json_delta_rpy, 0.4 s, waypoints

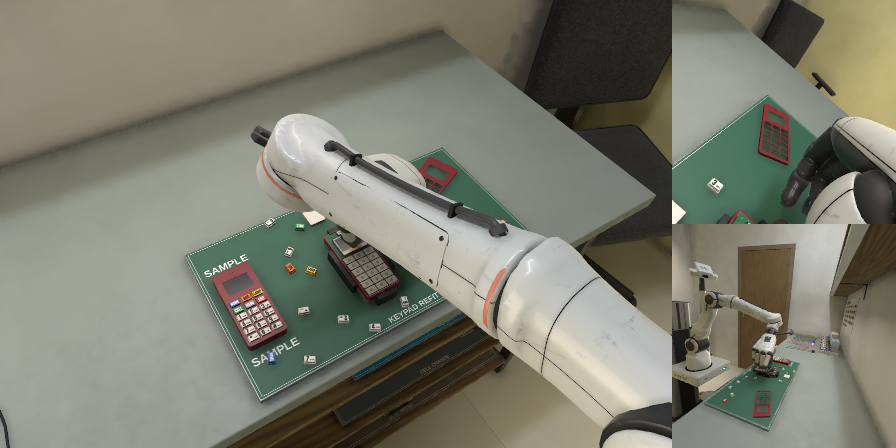R 660 -69 52, 1 -7 -100, 15 -99 7, 4, tips 24 48 155, 25 85 157, 9 61 105, -14 57 94, -30 55 85. Base. Camera 262 267 688, 53 -35 -77, -50 -86 5

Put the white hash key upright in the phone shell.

{"arm": {"position": {"x": -50.4, "y": -70.4, "z": 2.9}, "rotation": {"roll": 0.1, "pitch": -0.1, "yaw": 27.5}, "thumb": {"thumb_x": 0.1, "thumb_y": -0.1, "thumb_z": 0.0}, "index": {"index_x": -0.5, "index_y": -0.3, "index_z": -0.2}, "middle": {"middle_x": -0.3, "middle_y": 0.4, "middle_z": -0.2}, "ring": {"ring_x": -0.1, "ring_y": 0.0, "ring_z": -0.2}, "little": {"little_x": 0.3, "little_y": 0.0, "little_z": 0.2}}}
